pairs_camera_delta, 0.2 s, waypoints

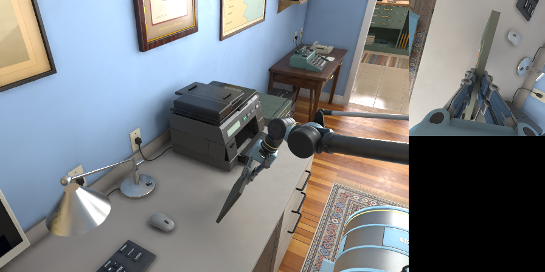R 168 157 1180, -40 73 55, -84 -53 8, 13. Camera 961, -1 -85 -53

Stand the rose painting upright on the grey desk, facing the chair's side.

position x=-38 y=+2 z=+1 rotation rx=-2.4 ry=+6.3 rz=-4.4 grip=-13
